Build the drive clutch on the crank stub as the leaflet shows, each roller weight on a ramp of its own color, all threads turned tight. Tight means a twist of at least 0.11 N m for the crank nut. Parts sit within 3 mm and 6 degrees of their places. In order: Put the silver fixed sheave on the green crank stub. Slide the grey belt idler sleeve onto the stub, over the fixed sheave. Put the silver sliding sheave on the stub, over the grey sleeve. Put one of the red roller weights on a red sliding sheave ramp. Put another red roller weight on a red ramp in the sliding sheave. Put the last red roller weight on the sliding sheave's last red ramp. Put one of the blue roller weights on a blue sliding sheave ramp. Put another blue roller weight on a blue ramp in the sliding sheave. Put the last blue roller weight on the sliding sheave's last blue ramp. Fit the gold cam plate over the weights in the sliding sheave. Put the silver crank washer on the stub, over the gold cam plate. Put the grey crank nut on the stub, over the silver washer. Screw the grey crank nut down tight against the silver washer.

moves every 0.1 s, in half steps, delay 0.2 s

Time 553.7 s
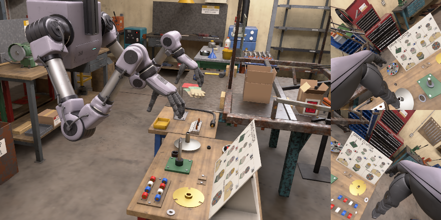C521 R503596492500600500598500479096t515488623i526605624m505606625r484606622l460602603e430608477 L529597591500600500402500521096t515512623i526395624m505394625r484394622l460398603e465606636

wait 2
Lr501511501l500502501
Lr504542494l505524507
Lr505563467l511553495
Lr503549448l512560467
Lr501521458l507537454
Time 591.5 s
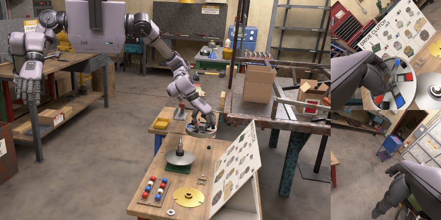C521 R381596514500600500516500401096t515488623i526605624m505606625r484606622l460602603e340608577 L545645572500600500413500549030t515476624i522431625m505432625r488458556l472461551e522595668

L427490466500526500500
L435502472500522500500
L450510480500516500500
L462510484500510500500m500514495l500499500
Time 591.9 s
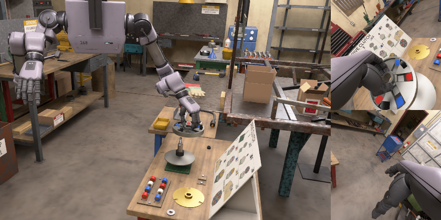C521 R381596514500600500516500401096t515488623i526605624m505606625r484606622l460602603e340608577 L529642564500600500424500565030t515476624i522431625m505432625r488458556l472461551e505610661

L480504491500506500500
hold
L502496499
hold
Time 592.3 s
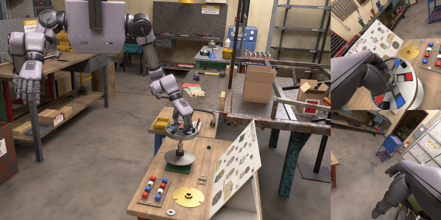C521 R381596514500600500516500401096t515488623i526605624m505606625r484606622l460602603e340608577 L522644562500600500429500571030t515476624i522431625m505432625r488458556l472460551e492616657

hold
hold
hold
hold
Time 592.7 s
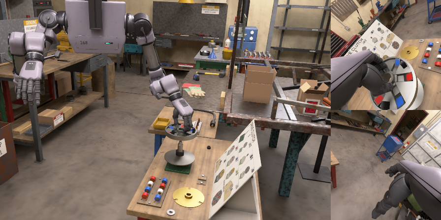C521 R381596514500600500516500401096t515488623i526605624m505606625r484606622l460602603e340608577 L523644562500600500429500571030t515476624i522431625m505432625r488458556l472460551e492616657

hold
L503510501
L503526501
L501536502501502502500
L500538500
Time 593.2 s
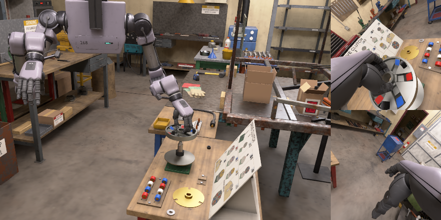C521 R381596514500600500516500401096t515488623i526605624m505606625r484606622l460602603e340608577 L523646562500600500429500571030t515476624i522431625m505432625r488458556l472460551e491616657

L502532499
L502526499
L500522500
L500526500499502498500
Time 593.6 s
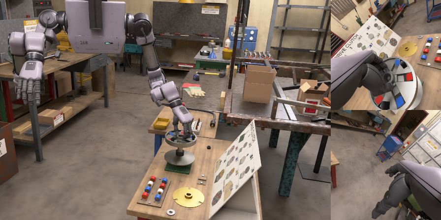C521 R381596514500600500516500401096t515488623i526605624m505606625r484606622l460602603e340608577 L523653562500600501430499571030t515476624i522431625m505432625r488458556l472460551e489616658

L500532500
L500538500500502500500
L502532499
L502522499
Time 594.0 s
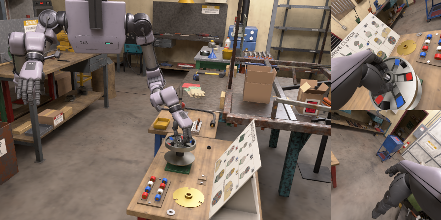C521 R381596514500600500516500401096t515488623i526605624m505606625r484606622l460602603e340608577 L523660562500600500431500572030t515476624i522431625m505432625r488458556l472460551e487617659

L500508500
L500502500
hold
hold
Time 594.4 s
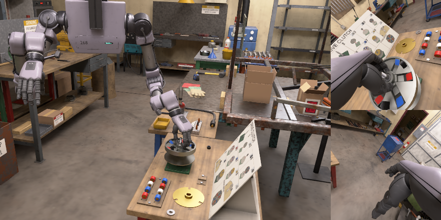C521 R381596514500600500516500401096t515488623i526605624m505606625r484606622l460602603e340608577 L523664562500600500431500572030t515476624i522431625m505432625r488458556l472460551e486617659

L500496500
hold
hold
hold
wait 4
